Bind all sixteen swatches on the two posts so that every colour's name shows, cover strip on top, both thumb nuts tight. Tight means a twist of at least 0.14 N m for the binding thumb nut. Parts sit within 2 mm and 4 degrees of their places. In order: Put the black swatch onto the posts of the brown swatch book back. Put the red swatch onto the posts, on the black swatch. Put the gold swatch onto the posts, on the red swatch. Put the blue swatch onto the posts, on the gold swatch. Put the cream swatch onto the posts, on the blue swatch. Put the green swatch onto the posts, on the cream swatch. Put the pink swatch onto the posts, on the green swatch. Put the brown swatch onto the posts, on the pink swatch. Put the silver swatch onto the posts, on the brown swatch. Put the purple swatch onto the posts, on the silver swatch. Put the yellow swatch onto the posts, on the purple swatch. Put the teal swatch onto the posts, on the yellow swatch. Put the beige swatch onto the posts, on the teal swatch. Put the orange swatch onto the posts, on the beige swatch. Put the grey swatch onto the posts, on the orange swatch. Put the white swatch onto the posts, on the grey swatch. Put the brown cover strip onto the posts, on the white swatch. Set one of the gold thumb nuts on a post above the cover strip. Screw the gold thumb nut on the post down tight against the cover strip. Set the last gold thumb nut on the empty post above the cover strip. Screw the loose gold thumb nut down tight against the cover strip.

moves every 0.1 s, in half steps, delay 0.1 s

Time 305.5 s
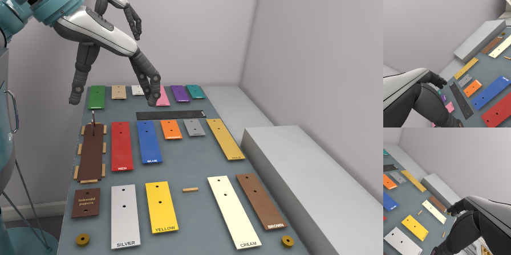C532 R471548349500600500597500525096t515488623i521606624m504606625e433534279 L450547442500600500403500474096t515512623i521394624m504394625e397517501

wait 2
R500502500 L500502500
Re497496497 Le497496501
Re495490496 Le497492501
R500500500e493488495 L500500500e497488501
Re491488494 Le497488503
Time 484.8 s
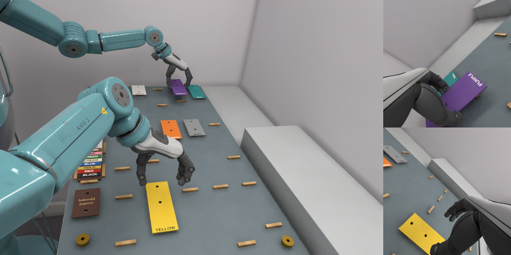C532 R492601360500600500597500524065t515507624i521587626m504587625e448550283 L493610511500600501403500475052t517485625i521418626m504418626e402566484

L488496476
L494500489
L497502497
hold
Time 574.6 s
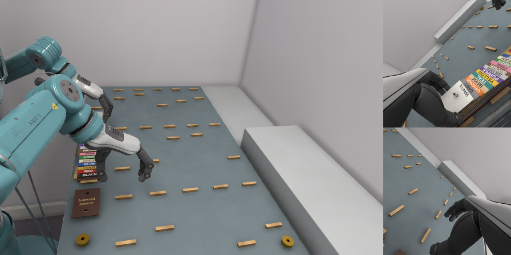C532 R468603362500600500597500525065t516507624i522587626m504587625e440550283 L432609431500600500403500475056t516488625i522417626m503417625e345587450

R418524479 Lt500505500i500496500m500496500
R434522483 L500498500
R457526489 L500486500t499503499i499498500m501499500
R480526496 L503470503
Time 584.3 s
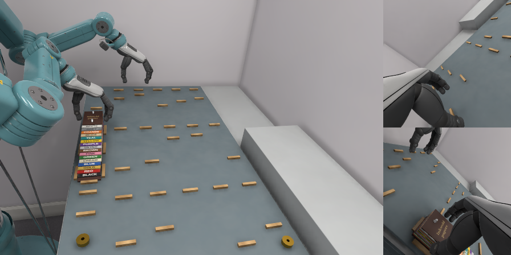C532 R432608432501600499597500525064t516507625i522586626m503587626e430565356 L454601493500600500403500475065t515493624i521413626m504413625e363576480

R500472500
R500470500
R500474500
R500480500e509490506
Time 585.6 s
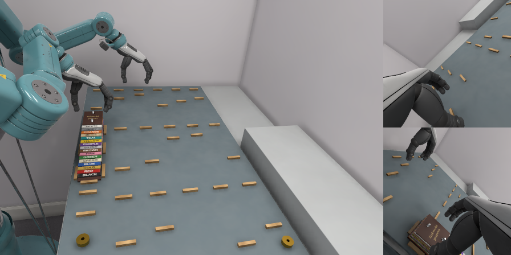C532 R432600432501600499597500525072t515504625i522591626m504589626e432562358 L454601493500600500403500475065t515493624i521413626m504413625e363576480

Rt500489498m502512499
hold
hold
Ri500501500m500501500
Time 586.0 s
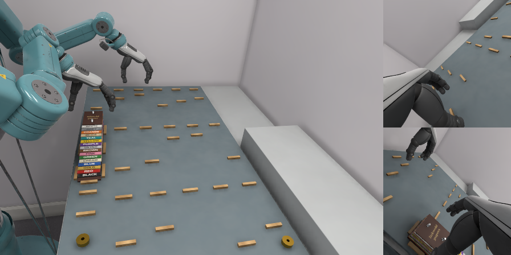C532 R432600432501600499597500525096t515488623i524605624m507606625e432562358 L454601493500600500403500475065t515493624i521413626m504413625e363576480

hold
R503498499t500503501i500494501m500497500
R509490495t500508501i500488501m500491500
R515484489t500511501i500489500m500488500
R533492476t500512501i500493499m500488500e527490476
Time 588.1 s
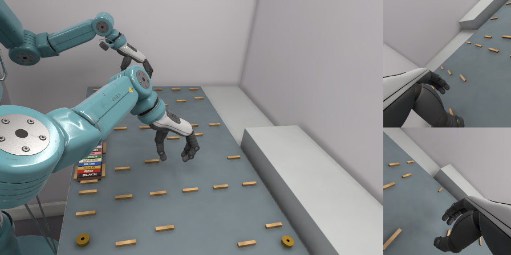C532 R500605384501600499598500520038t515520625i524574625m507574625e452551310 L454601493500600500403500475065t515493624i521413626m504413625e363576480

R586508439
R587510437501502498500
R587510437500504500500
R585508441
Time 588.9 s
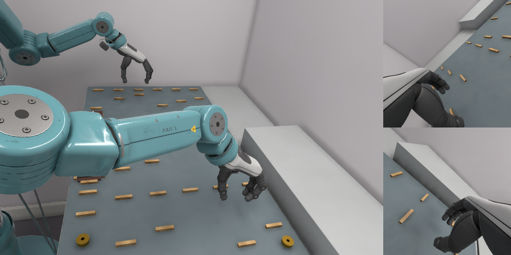C532 R536609359500600499599500517039t515520625i524574625m507574625e455545312 L454601493500600500403500475065t515493624i521413626m504413625e363576480

R528502483
R514502491
hold
hold
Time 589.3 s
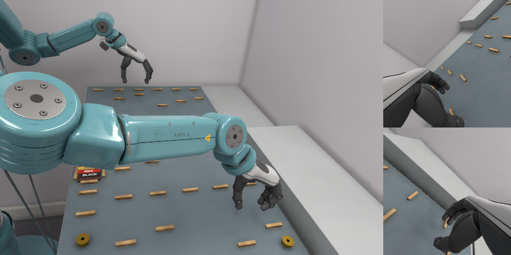C532 R542609355501600498599500516039t515520625i524574625m507574625e456543317 L454601493500600500403500475065t515493624i521413626m504413625e363576480

hold
R500500500
R500498500 L500498500
Re506502490 Le503506508
Re507508481 Le507514509
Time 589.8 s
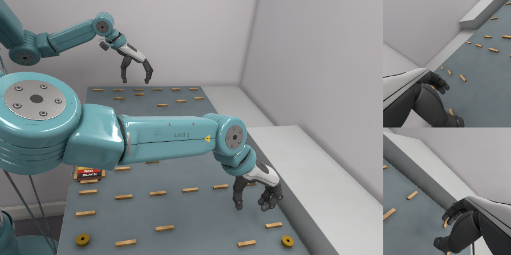C532 R542609355501600498599499516039t515520625i524574625m507574625e456543317 L454601493500600500403500475065t515493624i521413626m504413625e363576480

Re509516478 Le509520510
Re509518478 L502496501e511522511
R500498500e509522478 Le512524513
R500496500e510524476 Le514528514
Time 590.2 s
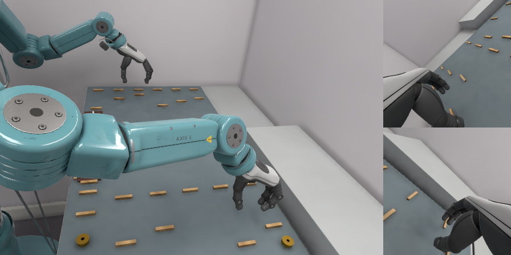C532 R542609355501600498599499516039t515520625i524574625m507574625e458546312 L454600493500600500403500475065t515493624i521413626m504413625e364580482

Re511526477 Le514530514
Re511526478 Le516530515
Re512526481 Le518530515
Re512526481 Le519530516
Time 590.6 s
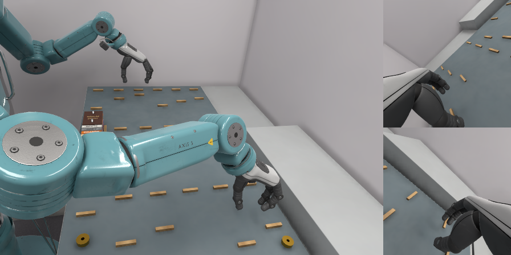C532 R542609355501600498599499516039t515520625i524574625m507574625e460552307 L454600493500600500403500475065t515493624i521413626m504413625e367586485

Re511528483 Le519530516
Re513526484 Le521530517
Re513528484 Le524530516
R500500500e512528485 L500500500e524530516
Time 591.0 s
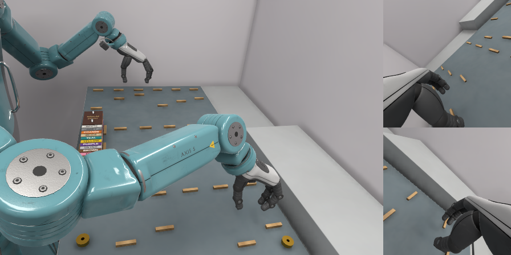C532 R542609355501600498599499516039t515520625i524574625m507574625e462558303 L454600493500600500403500475065t515493624i521413626m504413625e371593488

Re513528488 Le524528516
Re513524490 L500500500e524526516
R500502500e510520491 Le520520514
Re509516495 L500502500e515516510
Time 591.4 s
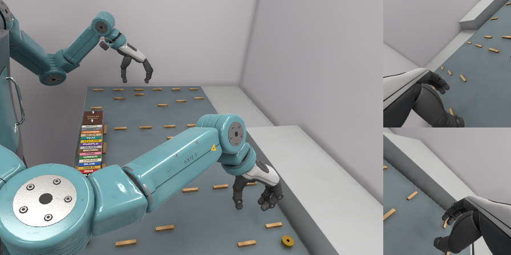C532 R542609355501600498599499516039t515520625i524574625m507574625e465564300 L454600493500600500403500475065t515493624i521413626m504413625e376599492

R500502500 Le512512507
hold
hold
hold
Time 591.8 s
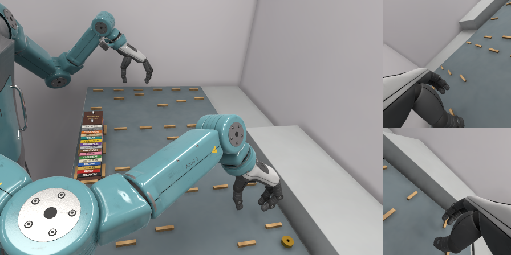C532 R542609355501600498599499516039t515520625i524574625m507574625e466566299 L454600493500600500403500475065t515493624i521413626m504413625e379602494

hold
hold
hold
R503500499
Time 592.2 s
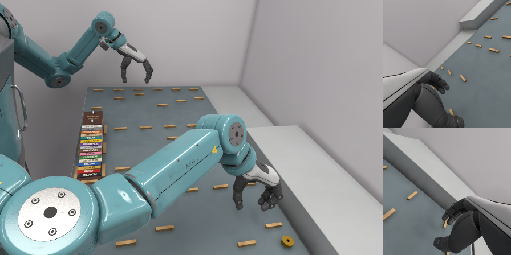C532 R542609355501600498599499516039t515520625i524574625m507574625e466566299 L454600493500600500403500475065t515493624i521413626m504413625e379601493

R511500494
R523500485
R534500475502502501500
R545500468
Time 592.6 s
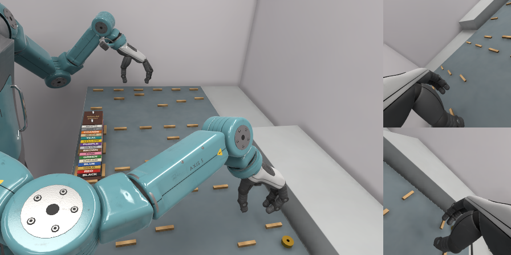C532 R545609352501600498599500516039t515520625i524574625m507574625e467566300 L454601493500600500403500475065t515493624i521413626m504413625e379601493

R553500463
R557498460
R553504463502502501500
R541510471
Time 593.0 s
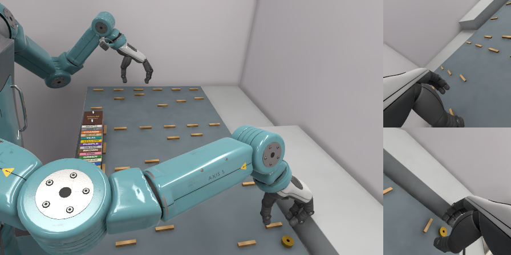C532 R557609344500600500599500515039t515520625i524574625m507574625e469564305 L454601493500600500403500475065t515493624i521413626m504413625e379601493

R526516482
R512518492
R504514495
R503512497m500503501
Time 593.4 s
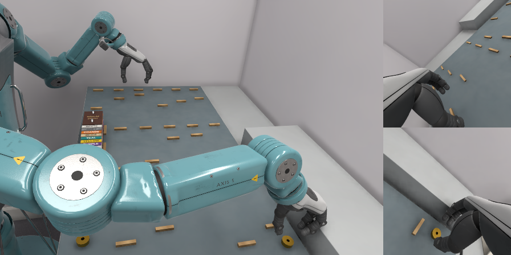C532 R561611341500600500599500515037t515520625i524574625m507571624e470563311 L454600493500600500403500475065t515493624i521413626m504413625e379601493

Rm500505501
Rm500506502
R501510498m500507502
R501522498m499508502
R501534498m499509501
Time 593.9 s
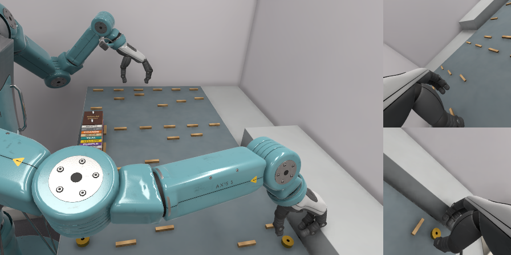C532 R562611341501600500599499514037t515520625i524574625m507570625e470563311 L454600493500600500403500475065t515493624i521413626m504413625e379601493

R501542496498502506500
R503546497m500512501
R505550498498500510500m500513502
R503556497m501515502
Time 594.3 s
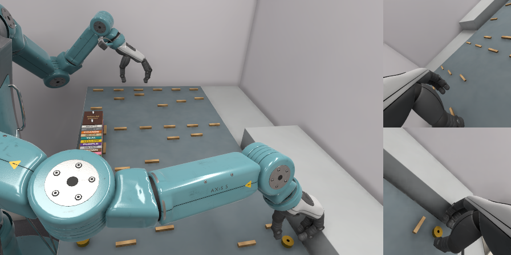C532 R561614341504600500599496513036t515520625i524574625m506567625e469565310 L453600493501600500403501475065t515493624i521413626m504413625e379601493

Rm501516501
R511512500499500502500t500502500i500498500m501515501
Rm500516501
Rm500516501
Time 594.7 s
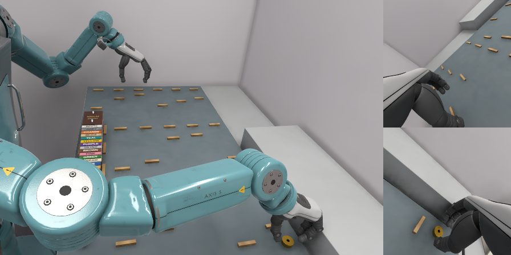C532 R562615340511599501599489513036t515520625i524573625m506569625e468568306 L453601494501600499403500475065t515493624i521413626m504413625e378602493

Rm501520501
Rm501520501
Rm501521500
R507508503m501522500 L506504500
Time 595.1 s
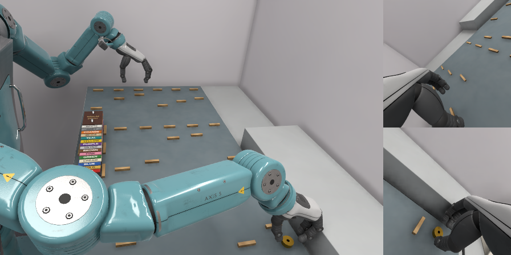C532 R562615341510599501599490513033t515522625i524572625m506567625e468568306 L454600493501600500403501475065t515493624i521413626m504413625e379602493

R506508502m500523500
R504508501500494511500t500496500i500504500m500528500
R498506499499488514500t500490500i500510500m500534498
R493504497498484516500t500485500i500515500m500539495
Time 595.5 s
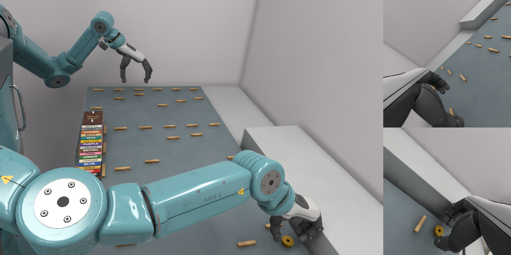C532 R561615340509600501599491514036t515521625i524573625m506572625e468568305 L454600493501600500403500475065t515493624i521413626m504413625e379602493

R491502496498480516500t500483500i500517500m500541492
R494500500498482516500t500485500i500514500m500538491
R497496503499486513500
R500494506498488510500
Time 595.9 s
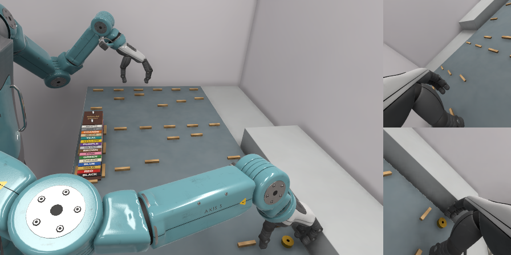C532 R557617338501600500597499524079t515502625i524592625m506600624e467568303 L454600493500600500403500475065t515493624i521413626m504413625e379602493

R502492507499490508500m502517494
R503494510500492506500m503514496
Rm503511497
Rm504508498
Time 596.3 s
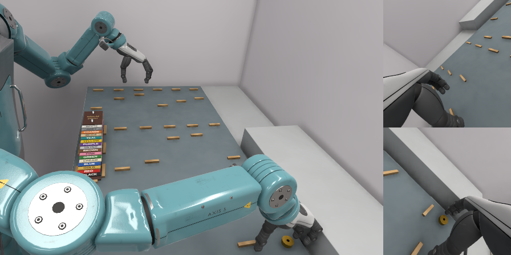C532 R555617337497600500596503529089t515498625i524595625m504607622e467567303 L454600493500600500403500475065t515493624i521413626m504413625e379601493

R504498512m504506499
R502500512m504504500
Rm504503500
Rm503501500
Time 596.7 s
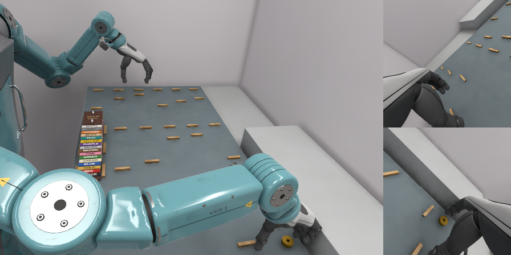C532 R556616338497600500595503530088t515498625i524595625m506606624e468567304 L454600493500600500403500475065t515493624i521413626m504413625e379601493

Rm502499500
Rm501498500
R500502506498498499500m501497500
R495502507498498495500m500496500
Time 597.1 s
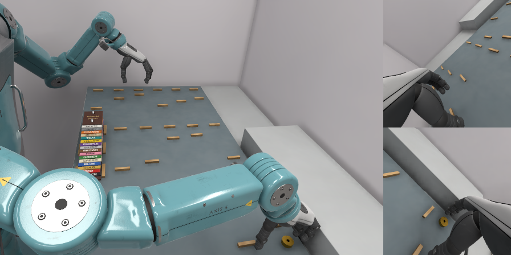C532 R556616338497600500595503530087t515498625i524595625m508604624e468567304 L454601493500600500403500475065t515493624i521413626m504413625e379602493

R493504506m500496500
R495506502m499496501
R498510499500498500500m498496501
R500512500
